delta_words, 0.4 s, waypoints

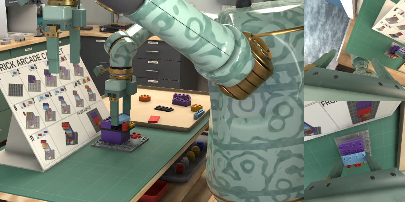R -86 423 1422, 0 100 -2, 39 2 92, 63. L -182 193 1063, 0 100 0, 20 0 98, 110. Base. Camera 499, 0 25 97, 100 -1 0

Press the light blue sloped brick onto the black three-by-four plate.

R right 1 up 7 near 1 tipaway 1 close 10 L left 1 B500500500
